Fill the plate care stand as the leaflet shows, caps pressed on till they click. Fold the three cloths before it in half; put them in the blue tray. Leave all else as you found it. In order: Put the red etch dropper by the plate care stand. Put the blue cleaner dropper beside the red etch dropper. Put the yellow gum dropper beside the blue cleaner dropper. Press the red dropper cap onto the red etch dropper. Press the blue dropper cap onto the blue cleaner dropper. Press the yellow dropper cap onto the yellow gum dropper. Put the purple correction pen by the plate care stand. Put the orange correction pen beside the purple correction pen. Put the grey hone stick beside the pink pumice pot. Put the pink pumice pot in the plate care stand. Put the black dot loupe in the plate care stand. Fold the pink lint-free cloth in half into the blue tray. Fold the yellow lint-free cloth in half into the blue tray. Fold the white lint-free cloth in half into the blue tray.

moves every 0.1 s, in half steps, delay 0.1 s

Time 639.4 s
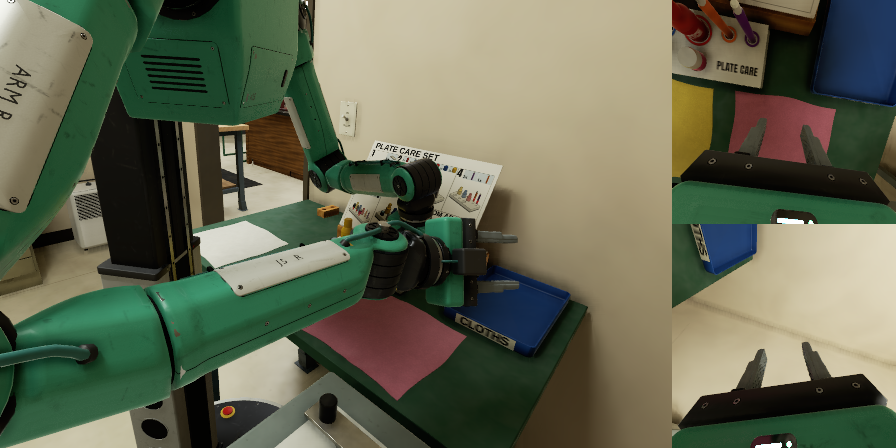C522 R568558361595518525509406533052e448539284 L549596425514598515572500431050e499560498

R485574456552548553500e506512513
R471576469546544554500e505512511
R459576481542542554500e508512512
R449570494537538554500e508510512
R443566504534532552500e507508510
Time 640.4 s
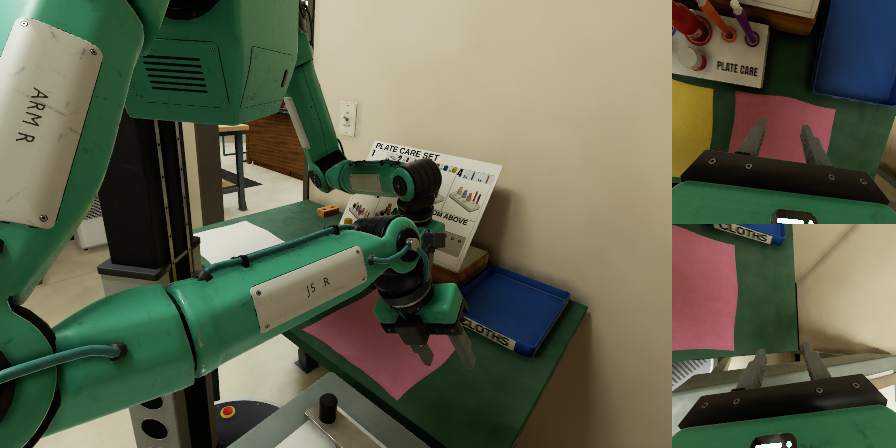C522 R544593355547588506574464443052e449544289 L549596425514598515572500431050e499560498

R443516524514512535500
R450510520512508532500
R455506518510506526500
R463504516507506521500
R473500512505504515500
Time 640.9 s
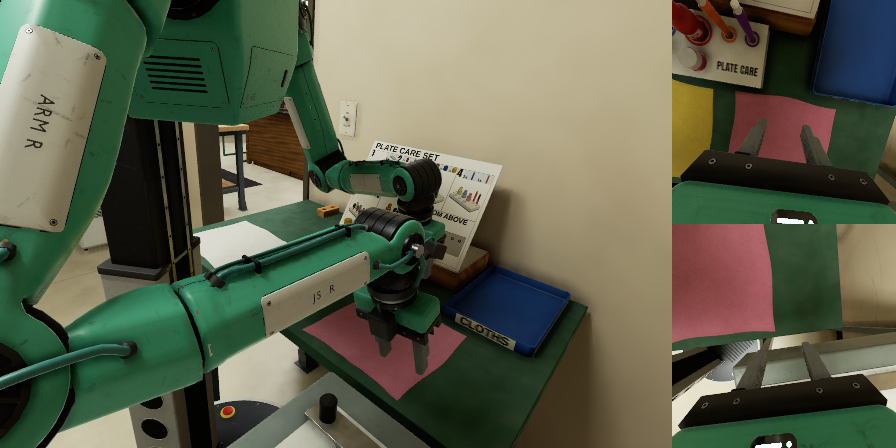C522 R531597359522597513575492434052e449545291 L549596425514598515572500431050e499560498

R482500508505502511500
R491498504
hold
hold
R494510520 L502514504
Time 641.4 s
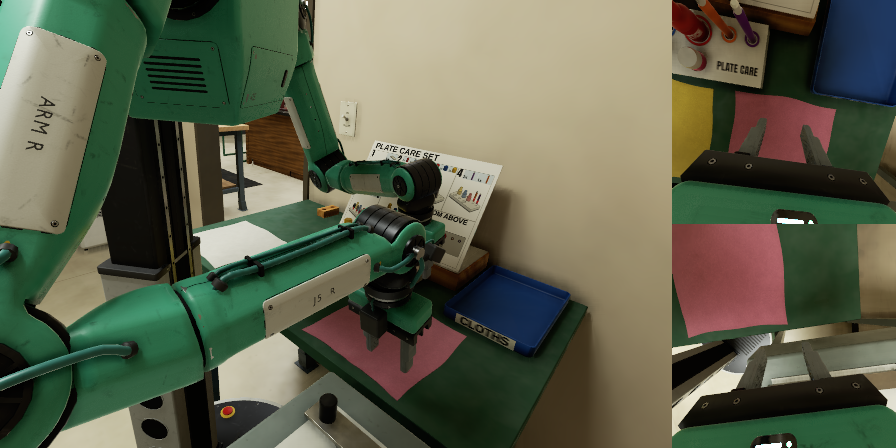C522 R527598361514598516574500433052e449545291 L549596425514598515572500431050e499560498

R488522541498502501500 L504532505
R484530558 L507544506500502500500
R482534567500504500500 L507552506
R480538573 L510558507500502500500
R478540573500502500500 L510560507
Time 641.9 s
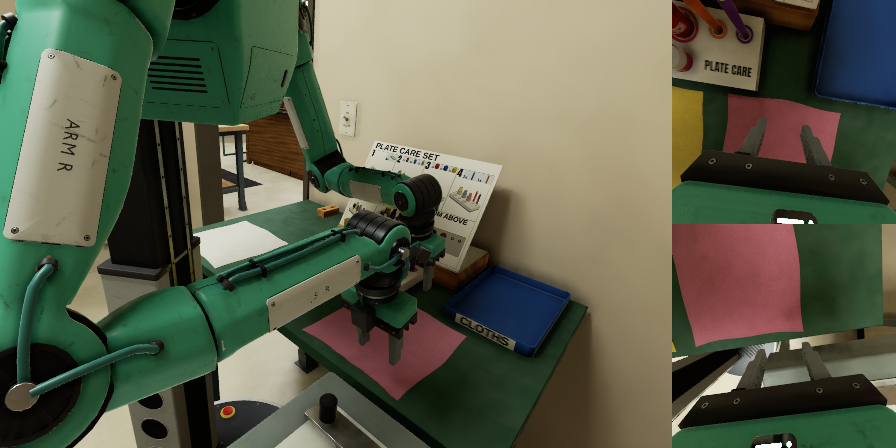C522 R524605374514598515572500431052e449554303 L551607426514598515572501430050e497561498

R479540571499502498500 L509554505497502499500e501500502
R481540570499504498497 L505548502e501500502
R483540560 L502536504
R487540543 L498528501
R491538524 L498522501
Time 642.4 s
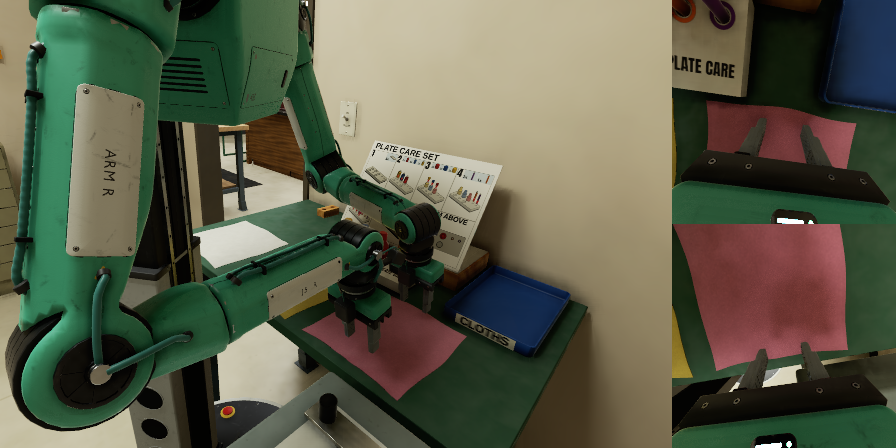C522 R519616392515598514571500429049e447561316 L553621427515598514571500429050e496561498

R495534509 L498516501
R498522501 L498510501
R499510498
R497506499 L497502499
R497504499 L498502501
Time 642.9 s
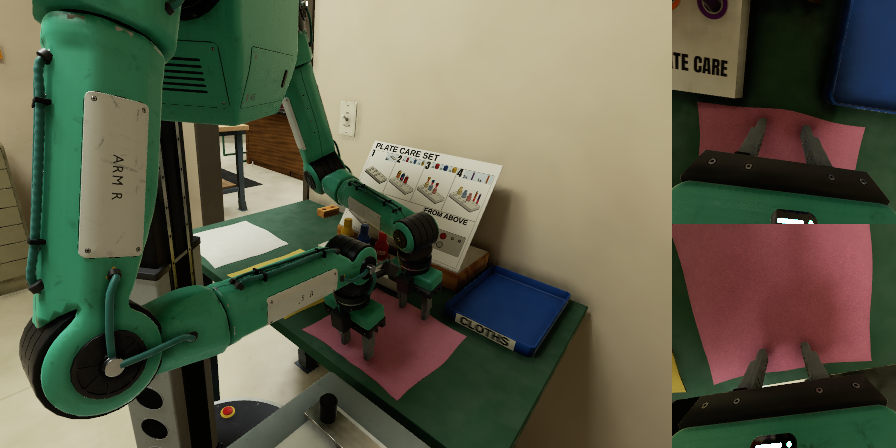C522 R518623394515598514571500430049e447561318 L553624427515598514571500429050e496561498

R498502501
hold
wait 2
L499498498
hold
hold
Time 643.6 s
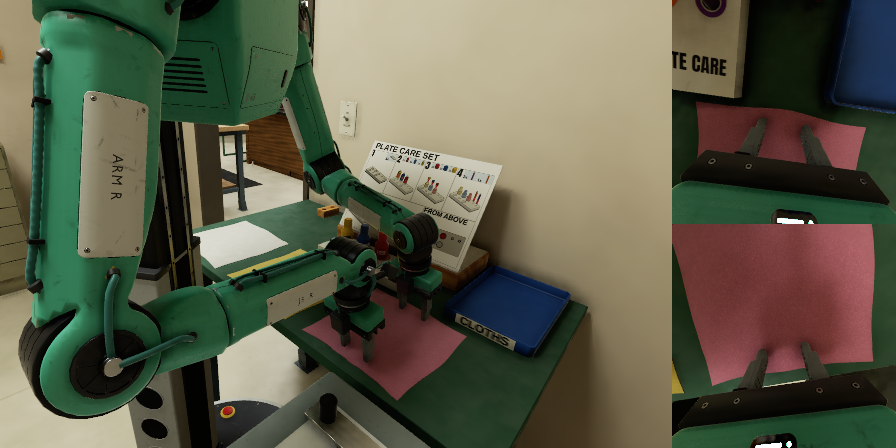C522 R518624394515598515571500429049e447561318 L553625427515598514571500429050e496562497

hold
R498502501 L498502501
R498504501 L498504501
L498504501
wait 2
R498504501500500500493 L498504501500500500490
R498502501500500500490 L498502501500500500490
R500502500498500501493 L498502501500500500495
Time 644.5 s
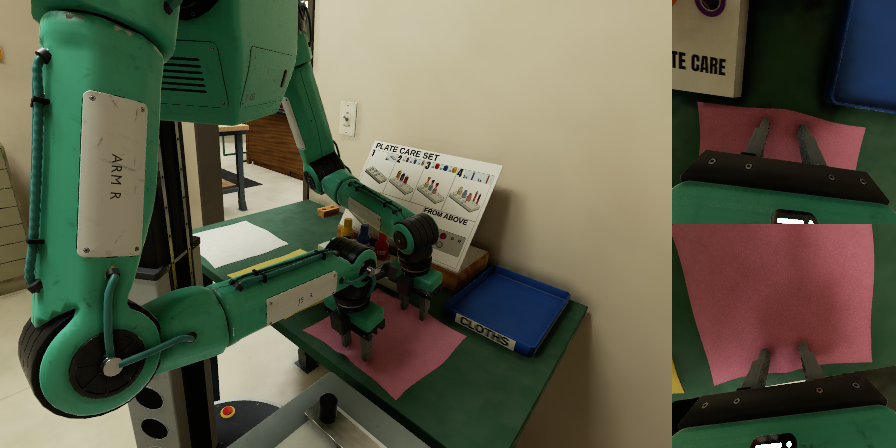C522 R518624394515598515571500429039e447561318 L553625427515598515571500429041e496562497

hold
hold
R500502500500500500494 L498502501500500500493
hold
hold
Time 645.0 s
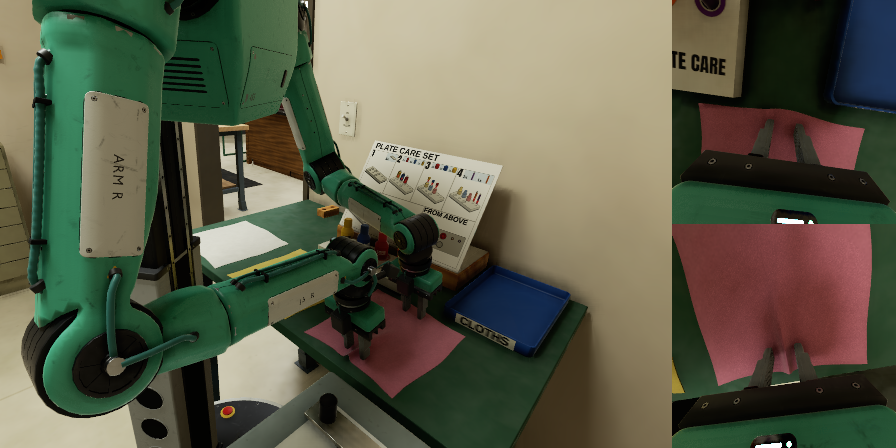C522 R518624394514598514571500429030e447561318 L553625427515598515571500429030e496562497

R498502501499500498494 L498502501500500500494
hold
hold
R498502501500500500493 L498502501500500500494
hold
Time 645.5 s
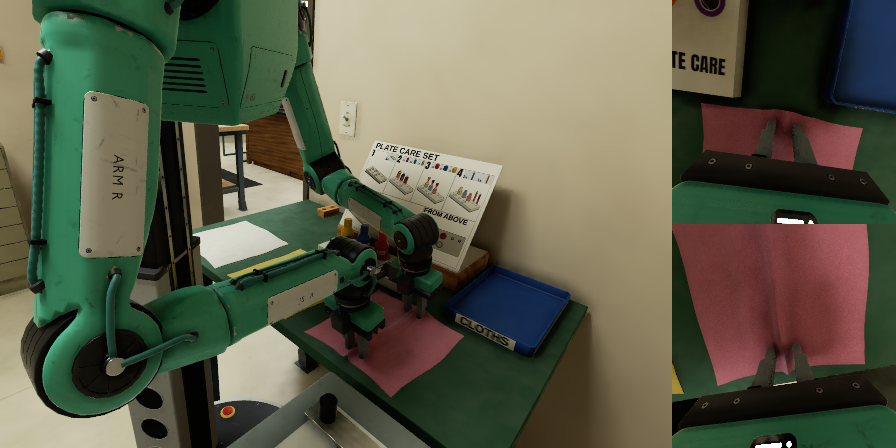C522 R518624394514598514571500429018e447561318 L553625427514598515571500429018e496562497

R499502498500500500494 L498502501500500500493
hold
hold
R498502501500502500495 L498502501500500500495
hold
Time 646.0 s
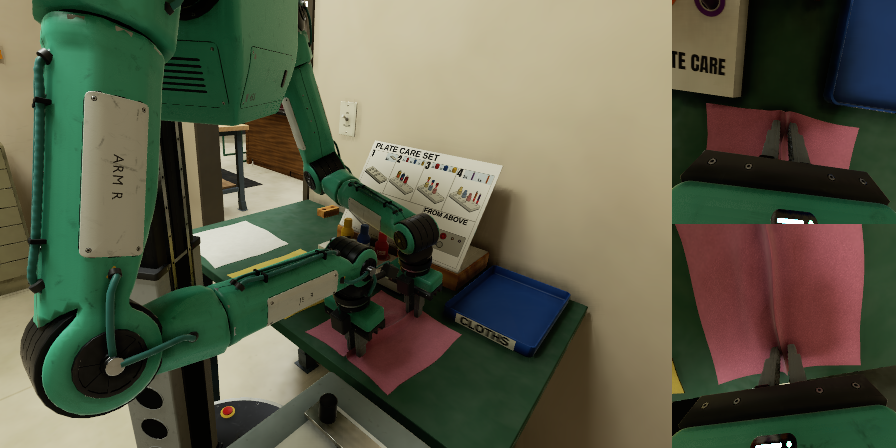C522 R518624394514598514571500429005e447561318 L553625427514598515571500429005e496562497

R498502501500500500504 L498502501500500500504
R498502501500500500495 L498502501500500500495
hold
hold
hold
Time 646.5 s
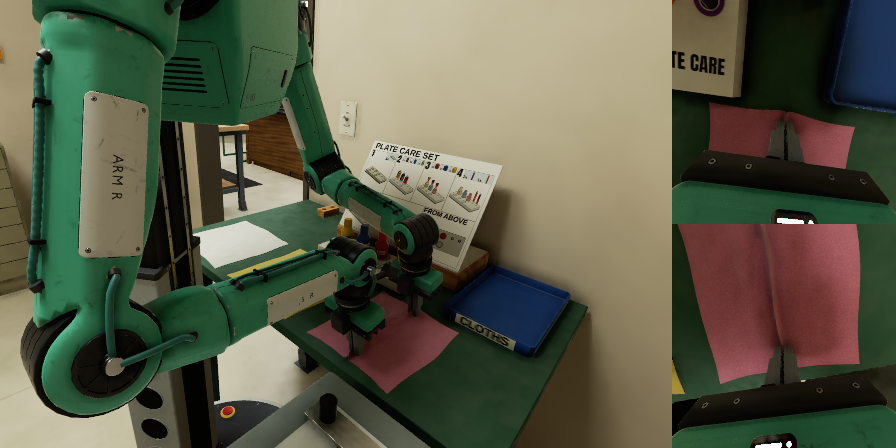C522 R518624394514598514570500429002e447561318 L553625427514598515571500429002e496562497

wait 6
R498490501 L498490501
R498478501 L498478501
R500466500 L498464501
R498458501 L498458501
R498454501 L498454501e512494508
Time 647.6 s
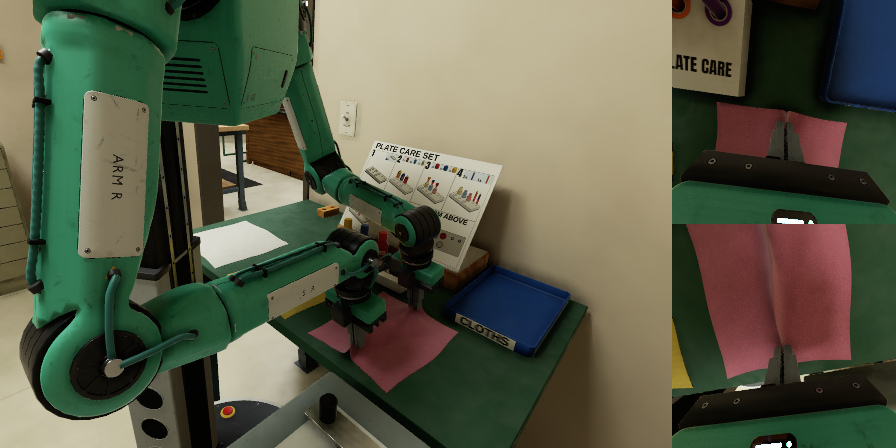C522 R518617394514598514570500429002e447561317 L553618426514598514571500429002e496561498

R499456503 L499454503
R501456502 L498456501
R501454502 L497456499
R499452498 L499452498
R501448497 L499448498
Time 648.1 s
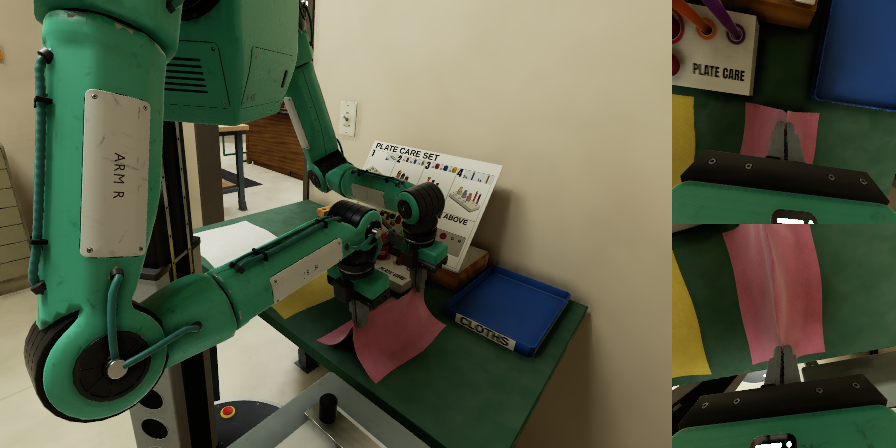C522 R519606394514598514570500429002e449561317 L553607427514598514571500429002e498560499

R501444497 L499444498
R502446499 L501444497e520492495
R502448499 L501448497
R502454499 L499456498
R501464497 L500464500
